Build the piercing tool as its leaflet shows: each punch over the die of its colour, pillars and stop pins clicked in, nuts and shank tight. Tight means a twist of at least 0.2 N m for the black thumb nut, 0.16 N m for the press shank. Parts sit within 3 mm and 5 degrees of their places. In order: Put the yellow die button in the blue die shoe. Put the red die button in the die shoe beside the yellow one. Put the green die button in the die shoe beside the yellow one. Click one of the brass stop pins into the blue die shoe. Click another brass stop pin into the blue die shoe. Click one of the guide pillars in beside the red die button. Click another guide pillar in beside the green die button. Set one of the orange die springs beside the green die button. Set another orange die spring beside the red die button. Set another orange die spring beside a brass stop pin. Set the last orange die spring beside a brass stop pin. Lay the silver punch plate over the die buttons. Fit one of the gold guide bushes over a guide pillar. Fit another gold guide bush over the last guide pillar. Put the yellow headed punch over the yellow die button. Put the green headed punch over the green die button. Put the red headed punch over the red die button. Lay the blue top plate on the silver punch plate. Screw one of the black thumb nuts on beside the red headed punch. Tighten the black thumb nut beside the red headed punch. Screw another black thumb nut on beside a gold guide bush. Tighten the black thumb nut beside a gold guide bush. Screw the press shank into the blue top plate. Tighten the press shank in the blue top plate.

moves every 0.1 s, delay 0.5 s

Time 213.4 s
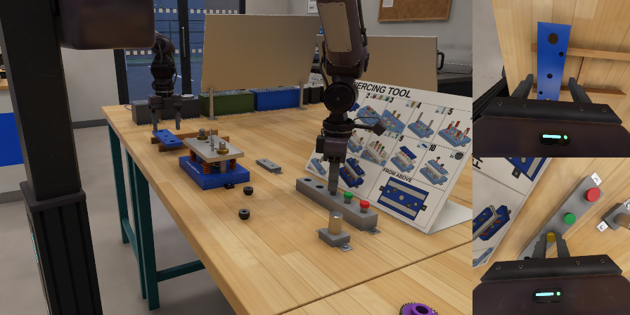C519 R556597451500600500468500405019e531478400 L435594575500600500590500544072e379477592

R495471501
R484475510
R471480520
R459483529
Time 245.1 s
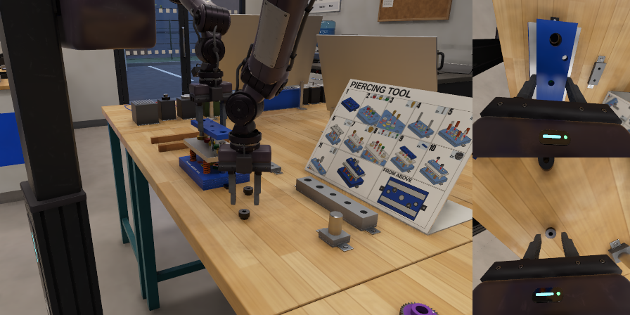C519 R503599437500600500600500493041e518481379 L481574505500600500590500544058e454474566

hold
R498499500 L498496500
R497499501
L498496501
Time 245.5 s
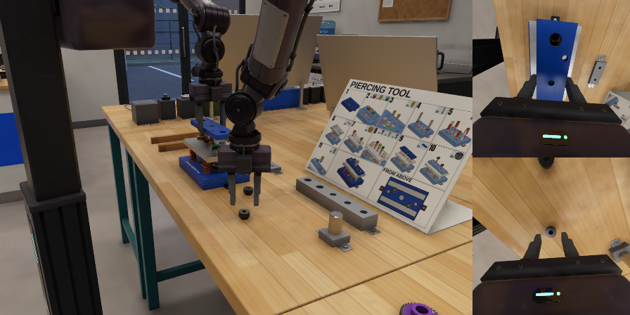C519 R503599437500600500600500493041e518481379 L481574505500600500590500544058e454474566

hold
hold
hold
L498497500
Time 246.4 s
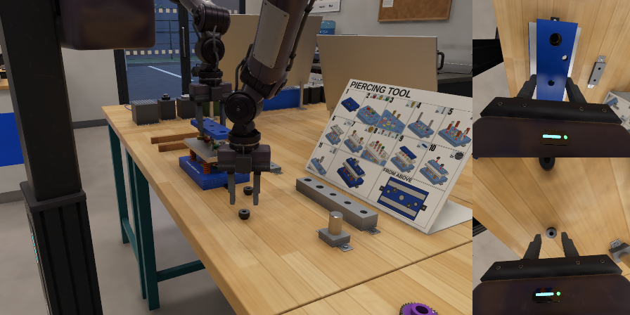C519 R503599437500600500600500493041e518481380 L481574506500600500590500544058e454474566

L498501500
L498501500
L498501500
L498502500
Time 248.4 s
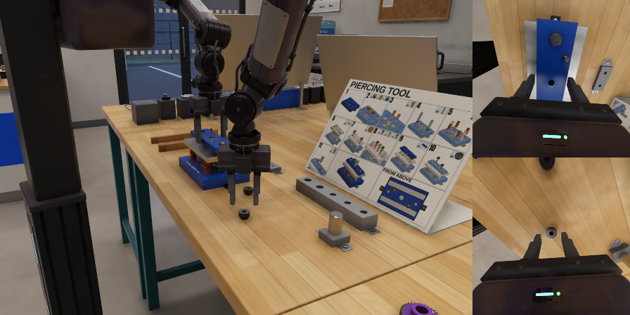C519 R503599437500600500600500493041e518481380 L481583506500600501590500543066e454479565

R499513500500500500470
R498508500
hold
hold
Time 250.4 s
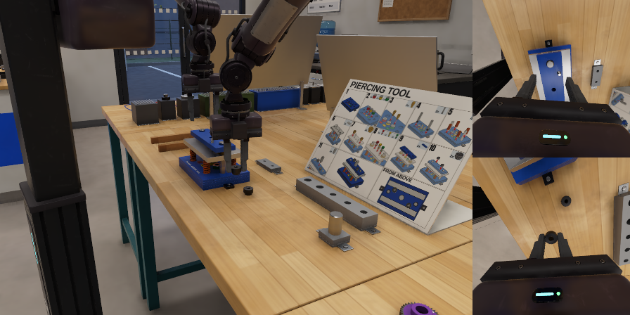C519 R497582460500600500594500533025e530483401 L472569525500600501600499506060e438466581

R485485550500477500500e493478560 L479495540500530500500e450505514
R484485551500479500500 L478495541501528500500e449511511
R484486550501482500500e485485549 L479495540501526500500e453508506
R486490542501487500500e484482541 L482496534500519501500
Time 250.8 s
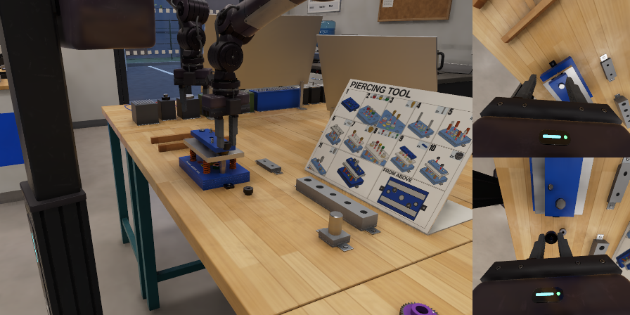C519 R490574480500600500576500565025e536478430 L464567541501600500592499460060e421459589

R490494534501491500500e483488534 L485496528500511501500
R492500529e486498526 L488496524501505500500
R493506526e486507523 L490496520501502500500e476506499
R495513516 L493498512
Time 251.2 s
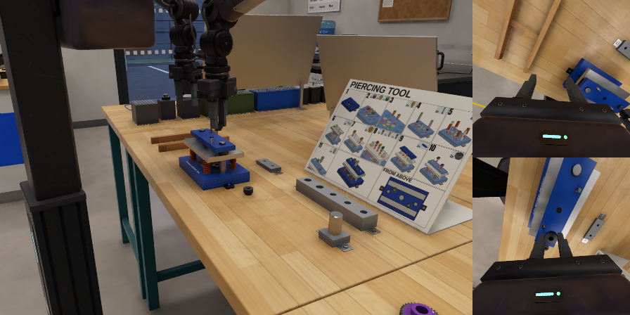C519 R484568503500600500552500585025e531470455 L455565559501600500567499426060e398462594

R498516505
R500511499
hold
R500500498500500500500
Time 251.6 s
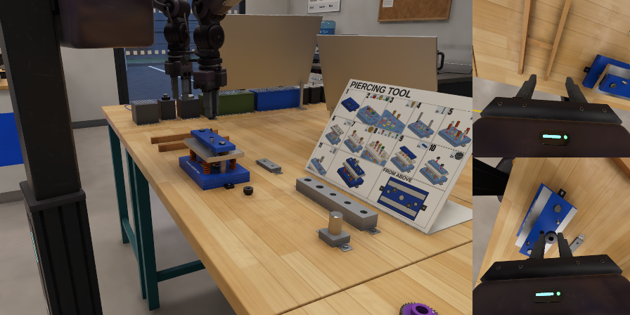C519 R480567516500600500545500589025e525468468 L450564570501600500559499419060e386463593

hold
hold
hold
hold
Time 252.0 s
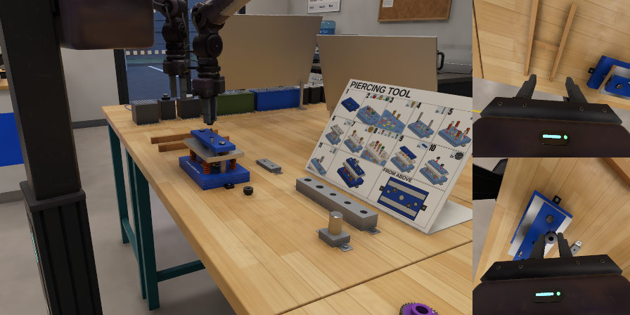C519 R480573519500600500545500589025e524471470 L448564572500600500559500419060e385463593

hold
hold
hold
R500499498 L500499498
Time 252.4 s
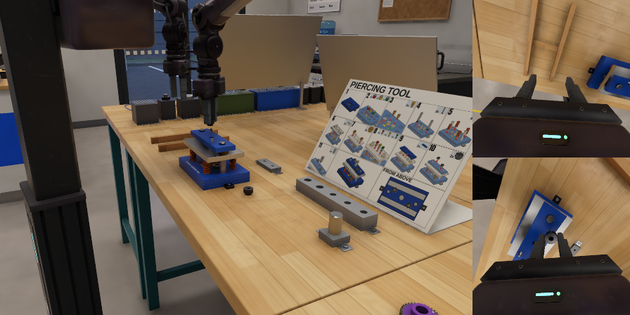C519 R479573519500600500545500589025e523471470 L448564572500600500559500419060e385464593

R501499497 L501499498
hold
hold
hold
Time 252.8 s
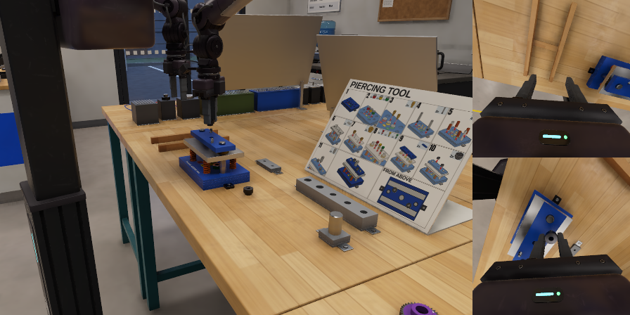C519 R480573519500600500545500589025e523471470 L448564572500600500559500419060e385463593

hold
R500501499
R500504500
R500505499
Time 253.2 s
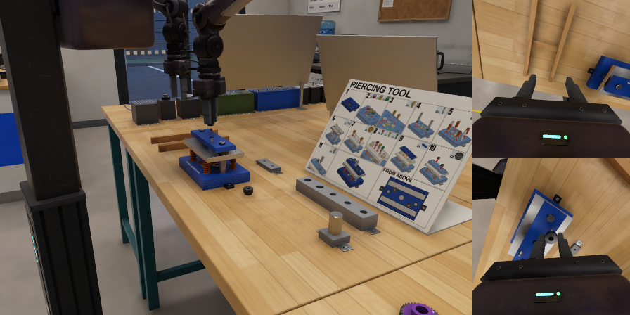C519 R480573519500600500545500589025e524471469 L449563572500600500559500419060e385463593

R500505499
R500505499
R500505498
R499505498
R499507499
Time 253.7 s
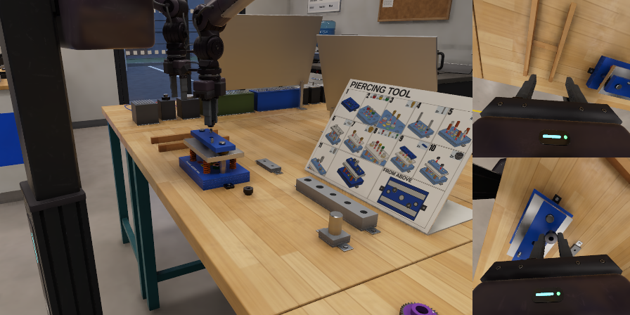C519 R480575519500600500545500589025e523472470 L449564572500600500559500419060e385463593

R500504499
R500499499
hold
hold
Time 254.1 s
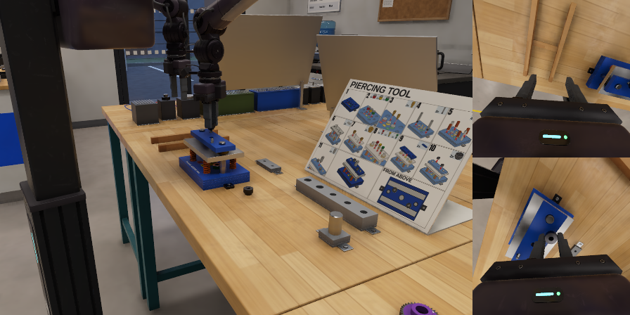C519 R480577519500600500545500589025e523474470 L449563572500600500559500419060e385463593

hold
hold
hold
R499500500500523500500
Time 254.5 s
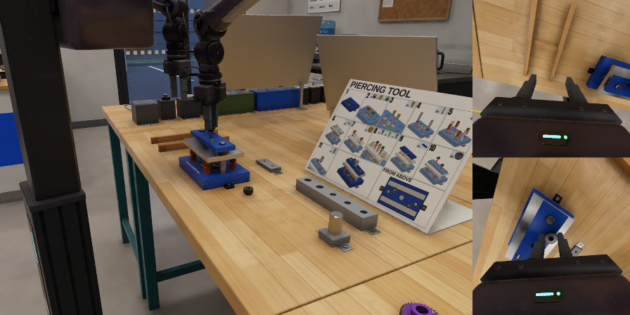C519 R480577519500600500545500589025e523474470 L449564572500600500559500419060e385463593

R499500500500547500500
R499500499501556500500
R499500500501557500500
R499500500501557500500e500505499
R500500500501557500500
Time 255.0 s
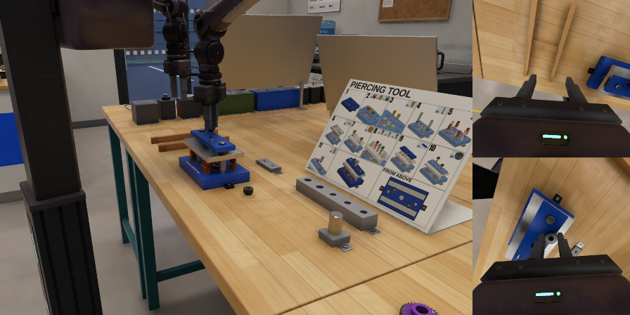C519 R480577519500600500565500576025e523475470 L449563572500600500559500419060e385463593

R500500500501557500500e500499500
R500500500501557500500e499500501
R500500500501556500500e499497502
R500500500501557500500
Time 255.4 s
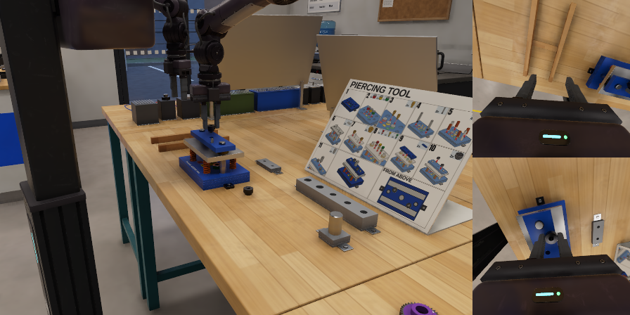C519 R480577519500600500599500511025e524480468 L449563572500600500559500419060e385463593

R500500500500557500500e499501501
R500500500500557500500e499501501
R501500500501556499500e499498502
R501500500501556499500e500501500
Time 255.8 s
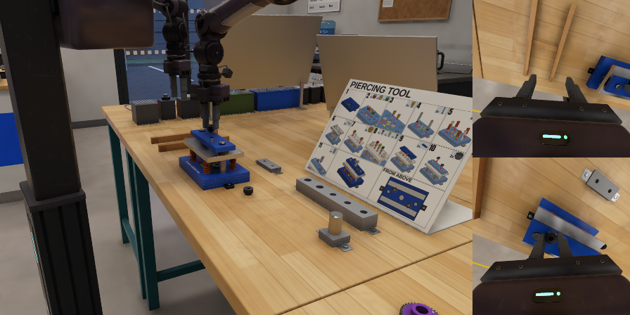C519 R480577519500600500566500425025e524480468 L449564572500600500559500419060e385463593

R501500500500557500500e499498502
R501500499500557500500e500501500
R501500499501557500500e500499500
R501500499500557500500e500501500
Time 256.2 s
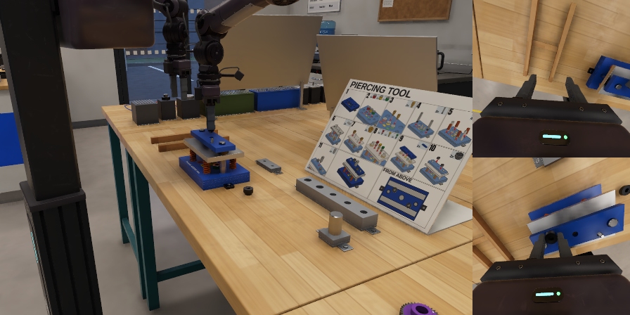C519 R480577519500600500486500401025e524481468 L449564572500600500559500419060e385463593

R501500499500556500500e499498502
R500500499501556500500
R500500499500557500500e500510497
R500500499500555500510e499502501
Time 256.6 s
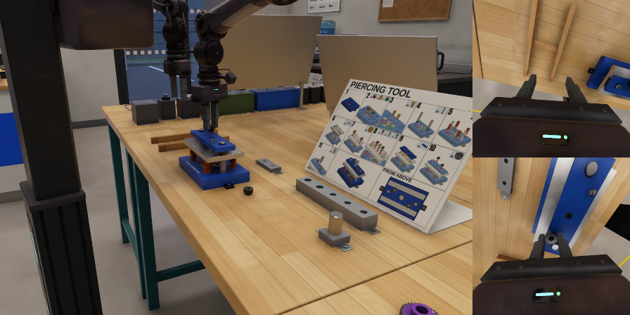C519 R480577519500600500416500446025e524481468 L449563572500600500559500419060e385463593

R500500498500545500509e500498501
R500500499500534500500
R500500499500519500500
R500500498
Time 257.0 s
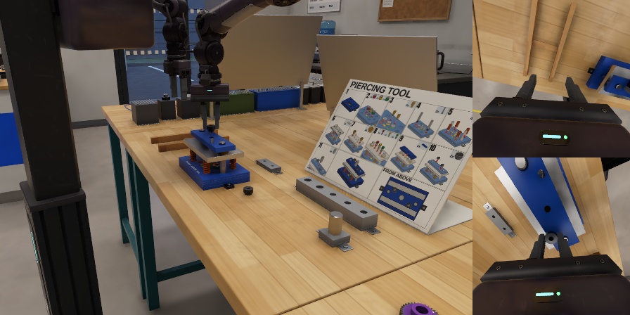C519 R480577519500600500404500529025e524483467 L449563572500600500559500419060e385463593

hold
hold
hold
hold
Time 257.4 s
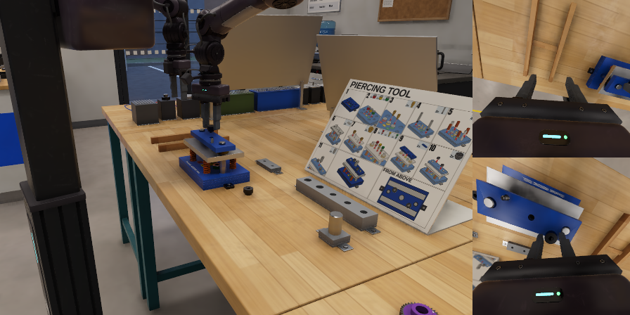C519 R480577520500600500424500565034e524483467 L449564572500600500559500419060e385464593

R499499498500477500500
R499499498500454500500e498487506
R499499499501446500500
R499500499501445500500e498484506
R500500498500445500500
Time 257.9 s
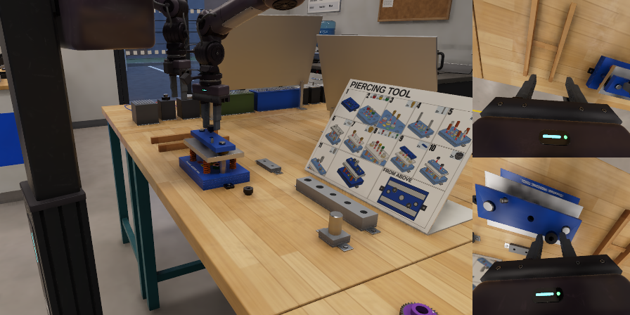C519 R480577519500600500424500565034e524483467 L449563572500600500559500419060e385464593

R500499499500445499500
R500499499500445500500e496482508
R500499498500446500500
R500499498500446500500
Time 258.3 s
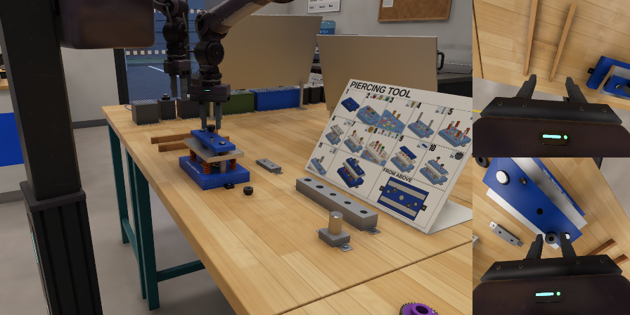C519 R480577519500600500400500506034e524477469 L449564572500600500559500419060e385463593

R499499498500445500500e493482508
R500499499500445500500
R500499499500446500500
R500499498500446500500e490481508
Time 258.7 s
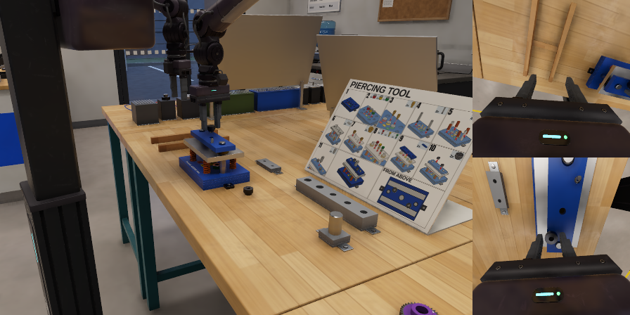C519 R480577519500600500429500429034e522470472 L449563572500600500559500419060e385463593

R499499499501445500500
R499499499500445500500
R500499498500445500500e486482509
R500499498500445500500e492490505
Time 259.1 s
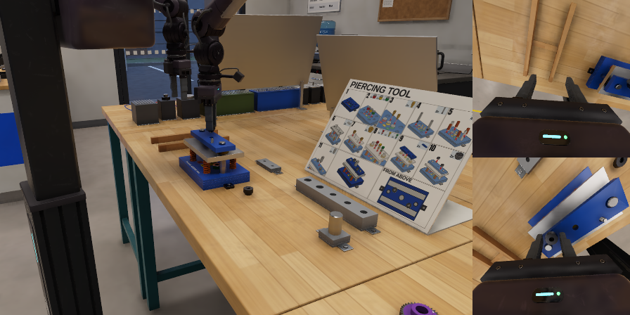C519 R480577519500600499515499401034e519462475 L449564572500600500559500419060e385463593

R500499499500446500500e500500500
R500500499500446500500e499500501
R500500498500445500500e499499501
R499499498500445500500e502501499
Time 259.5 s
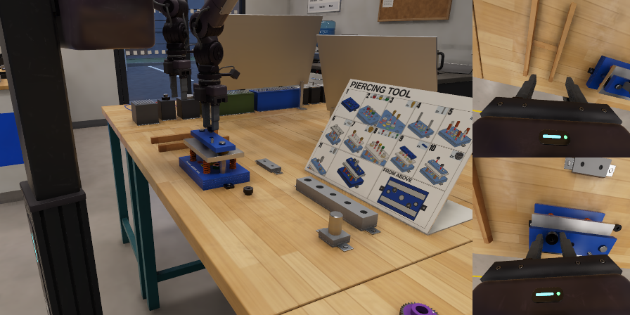C519 R480577519500600500577499437034e513454479 L449564572500600500559500419060e385463593

R500499499500445500500e500499500
R500499499500446500500e499499501
R500499498500445500500e502502499
R500499498500445500500e500501500
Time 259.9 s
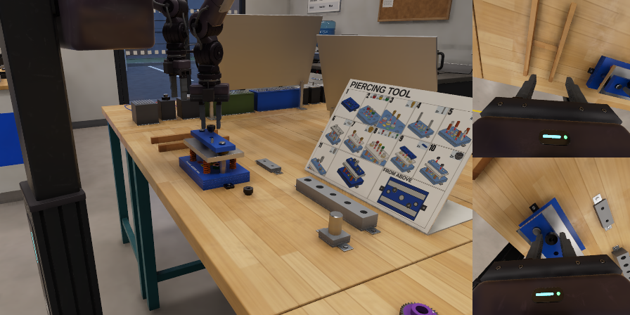C519 R480577519501600500599499515034e512453480 L449563572500600500559500419060e385463593

R500500498500446500500e499501501
R499500499500445500500
R499499499500449500476
R499499499500469500500
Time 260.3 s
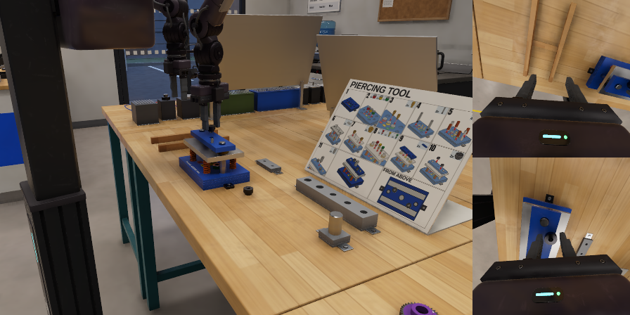C519 R480577519501600500556500583034e513453479 L449563572500600500559500419060e385463593

R500499498500489500500
hold
hold
hold
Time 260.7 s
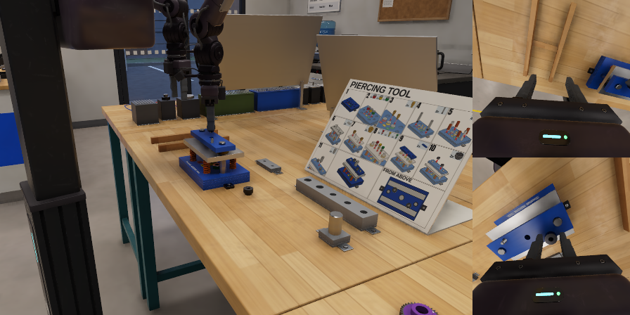C519 R480577519500600500476500597034e510450481 L449563572500600500559500419060e385463593

R500499499500504500500
R499499499500524500500
R499499499500546500500
R500499499500555500500
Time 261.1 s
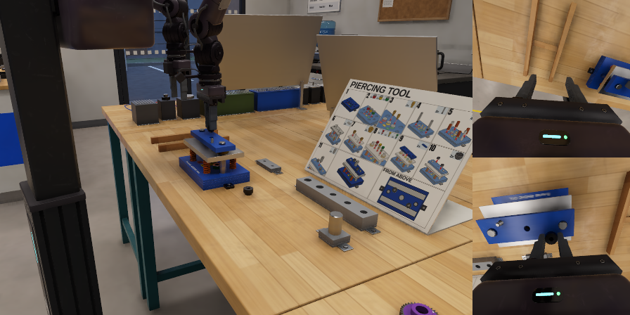C519 R480577519500600500458500591025e509449481 L449563572500600500559500419060e385463593

R500499499501557500500
R500499499501557500500
R500499499500557500500
R500499499501556500500
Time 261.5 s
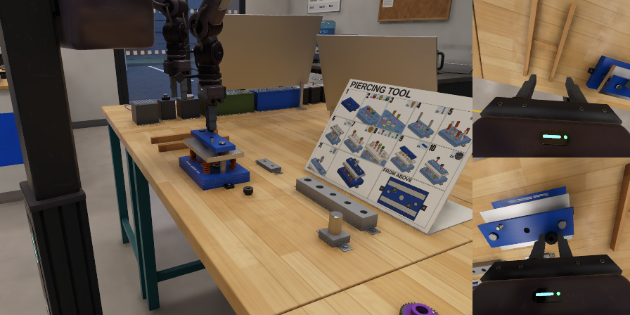C519 R480577519500600500482500598025e512452480 L449564572500600500559500419060e385463593

R500499499501556500500
R500499500500557500500
R500499500501557500500
R500499499501557500500e505517494
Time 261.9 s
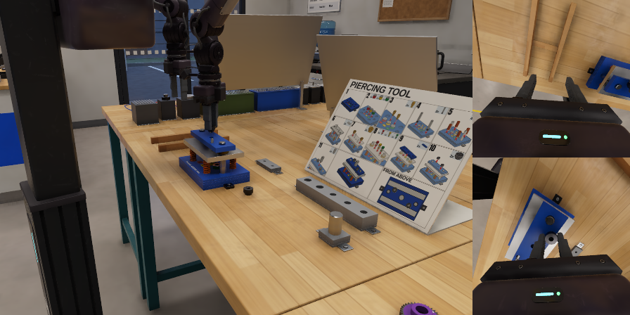C519 R480577519500600500564500577025e518461476 L449563572500600500559500419060e385463593

R500499499500556500500
R500499499500556500500
R500499499501557500500
R500499499500557500500e501516496
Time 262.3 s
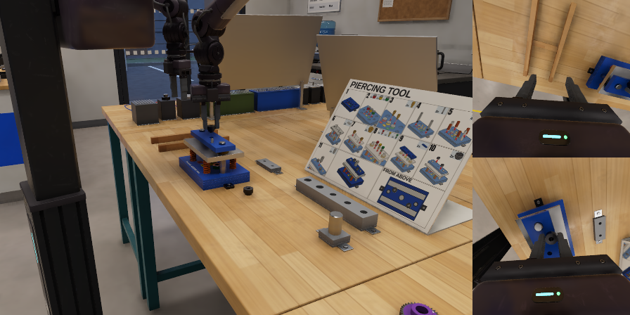C519 R480577519500600499600500502025e522470472 L449563572500600500559500419060e385463593

R500499499500557500500
R500499499500556500500e500504499
R500499499500556500500e499501501
R500499499500557499500e499498502
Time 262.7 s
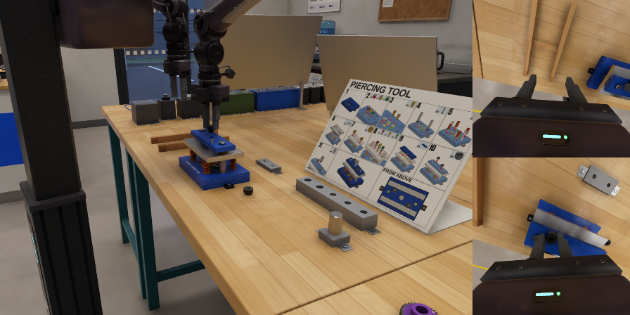C519 R480577519500600500567500425025e524478468 L449564572500600500559500419060e385463593

R500499499500557500500e499499502
R500499499500556500500e499498502
R500499499500557500500e500501500
R500499499500557500500e499498502
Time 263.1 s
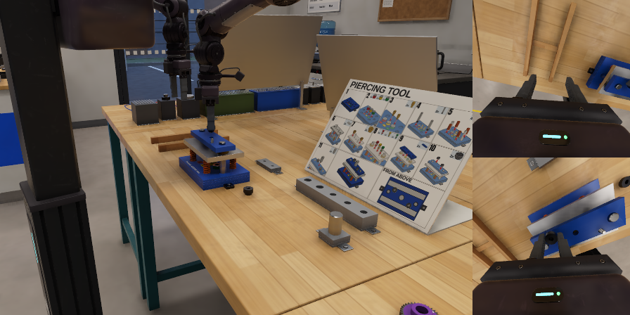C519 R480577519500600500476500403025e524481467 L449563572501600500559500419060e385463593

R500499499500556500500
R500499499500556500500e500510497
R500499499500555500510e499501501
R500499499500546500500
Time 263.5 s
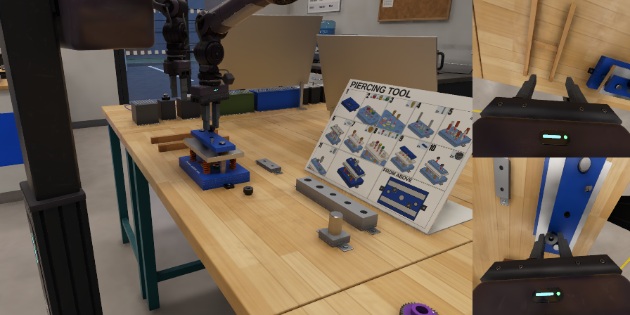C519 R480577519500600500416500446025e524481468 L449563572500600500559500419060e385463593

R500499499500534499500e500502500
R500499499500519500500
R499500498500506500500
hold
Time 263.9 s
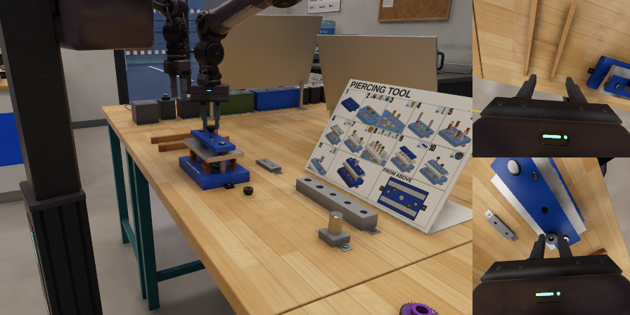C519 R480577519500600500404500528025e524482467 L449563572500600500559500419060e385463593

hold
hold
hold
R500499499500475500500
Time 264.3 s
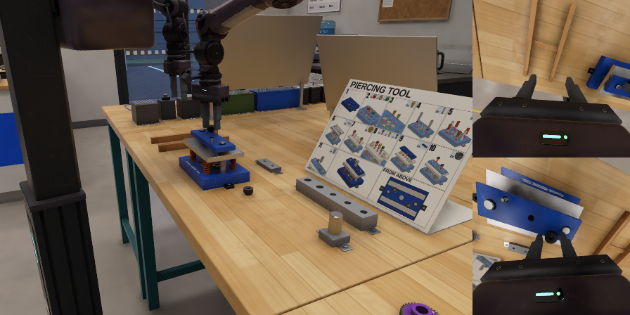C519 R480577519500600500425500566035e524483467 L449564572500600500559500419060e385464593

R500499499500451500500
R499499499500443500500e498482507
R499500498500442500500
R500499498500441500500
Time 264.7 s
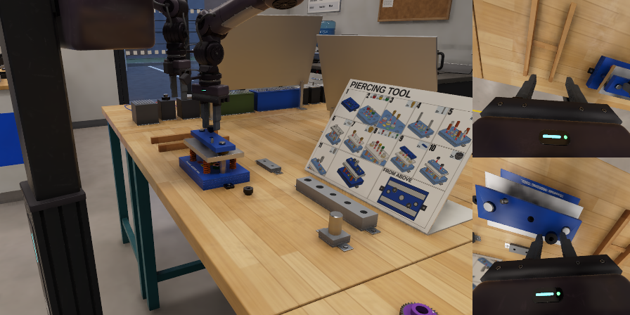C519 R480577519500600500424500565035e524483467 L449563572500600500559500419060e385464593

R500499498500442500500e496482507 Le503500500
R500499498500442500500
R500499499500442500500
R499500499500442500500e492481509
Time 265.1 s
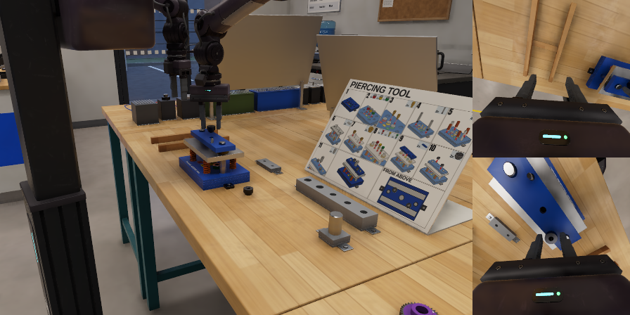C519 R480578519500600500400500490035e523476470 L449564572500600500559500419060e385464593

R499500499500441500500
R500499499500442500500
R500499498500442500500e491482508
R500499498500442500500
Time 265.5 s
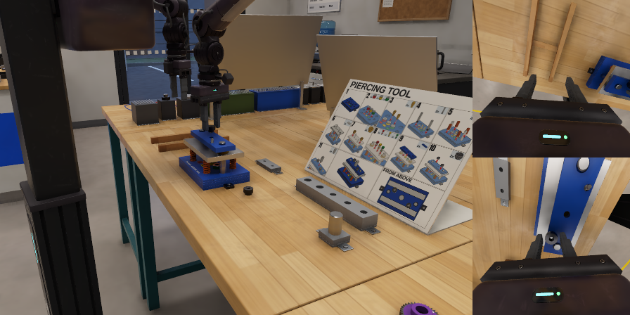C519 R480577519500600500454500411035e522469472 L449564572500600500559500419060e385464593

R500499498500442500500e486479510
R499499498500442500500
R499499499500442500500e492490505
R500499499500442500500e500501500
